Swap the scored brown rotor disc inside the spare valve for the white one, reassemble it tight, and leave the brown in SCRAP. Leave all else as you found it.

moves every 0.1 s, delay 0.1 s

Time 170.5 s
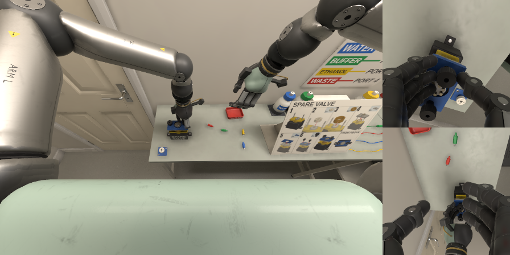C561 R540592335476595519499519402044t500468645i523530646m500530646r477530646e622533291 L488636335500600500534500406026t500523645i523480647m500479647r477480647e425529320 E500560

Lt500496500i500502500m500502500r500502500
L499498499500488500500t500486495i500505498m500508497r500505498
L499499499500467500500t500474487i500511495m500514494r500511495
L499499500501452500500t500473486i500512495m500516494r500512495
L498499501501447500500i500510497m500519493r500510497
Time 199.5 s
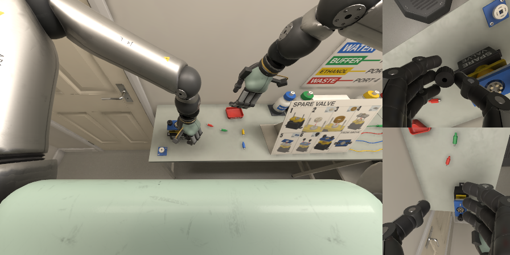C561 R540592335476595519499519402044t500468645i523530646m500530646r477530646e621533291 L494632312499600500422500562022t500519645i523485646m500479647r477486646e432520318 E500560

L500538492500548500500t500497499i500499500m500506498e518518506
L500546497500543500500r500499500e520527507
L500544499500531499500t500498499m500505498e516528506
L499537499500518499500
L498526498500508500500t500496499m500507498
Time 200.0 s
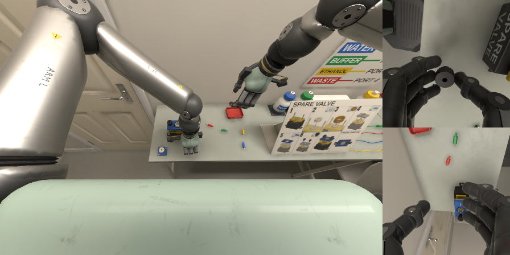C561 R540592336476595519498519402044t500468645i523530646m500530646r477530646e621533291 L495653309500600500491500600023t500519645i523484646m500479647r477485646e442530321 E500560

L498517498t500493498i500502500m500508498r500502500e500520503
L499512499t500491497i500503499m500509497r500503499e495521503
L499509500e495517502
L499505499t500494498i500501500m500508498r500501500
Lt500496499i500499500m500507498r500499500
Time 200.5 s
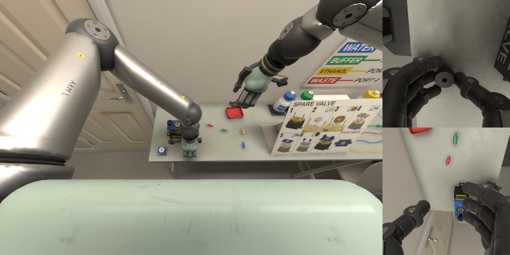C561 R540591335476595519499519402044t500468645i523530646m500530646r477530646e621533291 L494663309499600500498500600022t500518645i523487645m500479647r477487645e442540322 E500560

hold
Lt500497499
Lt500498499m500505499
Lt500499500m500502500
Lt500499500m500499500
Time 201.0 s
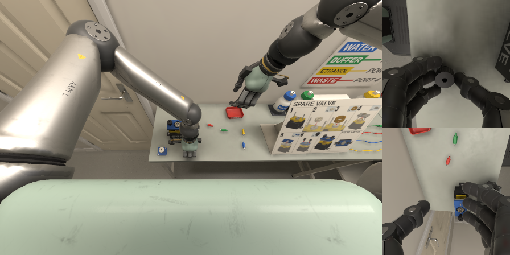C561 R540591335476595519499519402044t500468645i523530646m500530646r477530646e621533291 L494663309499600500498500600022t500519645i523486645m500479647r477486645e442541322 E500560

Lt500501500
Li500499500m500499500r500499500
Lt500501500i500498500m500499500r500498500
Lt500503500i500496500m500497500r500496500
Lt500507500i500492501m500494500r500491501
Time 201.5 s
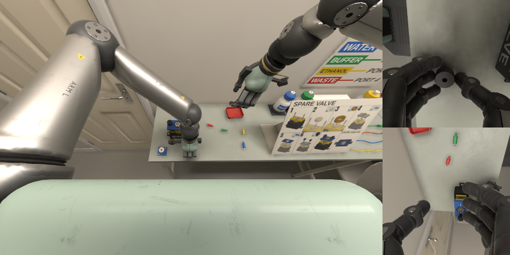C561 R540591335476595519499519402044t500468645i523530646m500530646r477530646e621533291 L494663309499600500498500600026t500520645i523485645m500477647r477486645e442541322 E500560

Lt500508500i500490501m500493500r500489501
Li500491501m500496500r500491501
Lm500499499
Lm500501499r500497500
L499497499
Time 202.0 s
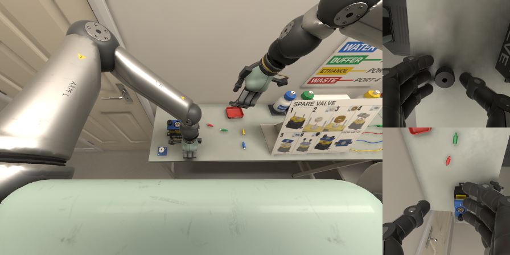C561 R540591335476595519499519402044t500468645i523530646m500530646r477530646e621533291 L494663309499600500498500600039t500528645i523474647m500471647r477474646e442541322 E500560

L499484499m500501500
L499469500500501499500
L497458501500507500500
L493454504500515500500
L489458509500529500500e485460490
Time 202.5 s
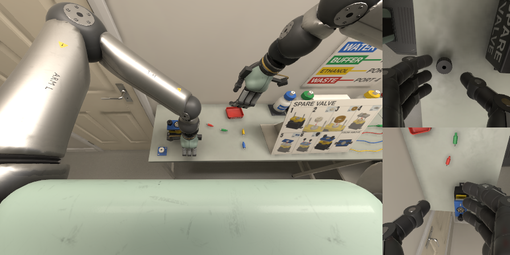C561 R540591335476595519499519402044t500468645i523530646m500530646r477530646e621533291 L494651309500600500502500600039t500529645i523473647m500472646r477473646e439532321 E500560

L486466512500542500500e486463489
L484472514500547500500e484470489
L484477515499548500500e485475489
L484482514499548500500e488477489
L484484514500548500500e489480489
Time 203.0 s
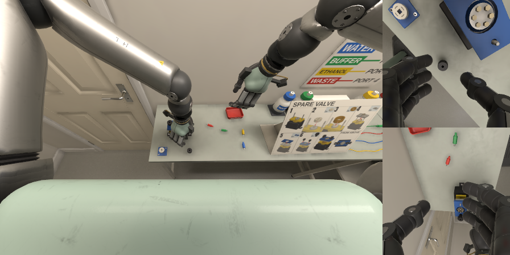C561 R540592336476595519499519402044t500468645i523530646m500530646r477530646e621533291 L487634316500600500570500571039t500529645i523473647m500472647r477473646e430513315 E500560

L484487514500548500500e490484490
L484490515500548500500e485495495
L484494515500549500500e479506500
L483498514500548500500e481509501
L483500515500548500500e482510501
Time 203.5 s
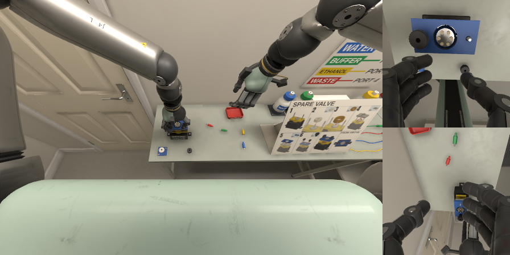C561 R540592336476595519498519402044t500468645i523530646m500530646r477530646e621533291 L479628324500600500600500497039t500529645i523473647m500472647r477473646e422508311 E500560

L484501514500549500500e482513502
L485503513500548500500e485512502
L485504513500544500500
L489508509500533500500
L494511505500519500500t500497499i500502500m500502500r500501500
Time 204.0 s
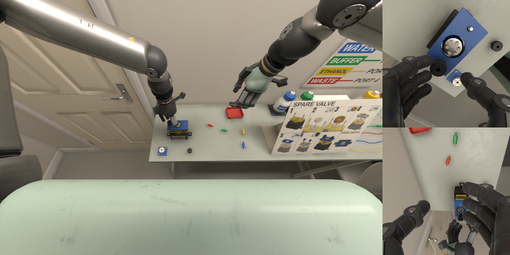C561 R540592335476595519499519402044t500468645i523530646m500530646r477530646e622533291 L470629333500600500553500415039t500529645i523473647m500472647r477473646e414512311 E500560

L497514501500509500500t500494499i500505500m500505500r500505500
L499514499t500494500m500508500r500508500
L499509499i500505500m500505500r500504500
Lt500495500i500505500m500505500r500505500
Lt500495500i500505500m500505500r500505500
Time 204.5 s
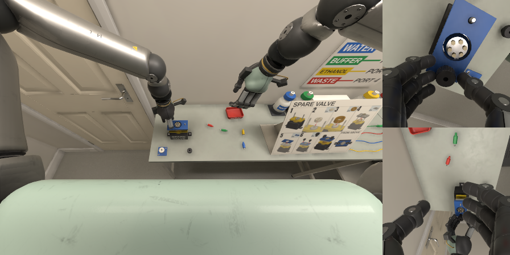C561 R540592335476595519498519402044t500468645i523530646m500530646r477530646e622533291 L469636334500600500537500407027t500523645i523478647m500479647r477478646e415516313 E500560

Lt500499500i500501500m500501500r500499500
Lt500489496i500504498m500506498r500504498
Lt500479490i500510496m500512495r500509496
L499499499500488500500t500474487i500512495m500515494r500512495
L499498500500466500500t500477489i500509497m500516494r500509497
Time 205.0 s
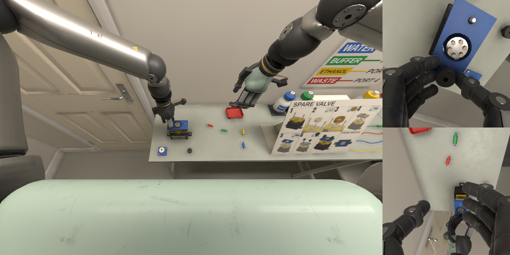C561 R540592335476595519499519402044t500468645i523530646m500530646r477530646e622533291 L469636334500600500537500407021t500518644i523485645m500480647r477484645e415516313 E500560

L499498501501451500500t500478490i500506499m500519494r500506499
L498498502501447500500t500480490m500520493r500503500
L497498502500447500500t500482492i500501500m500519494r500500501e494508501
L497498502500446500500t500485494i500499501m500515496r500497502
L496498501501446501500t500487495i500497501m500512497r500496502
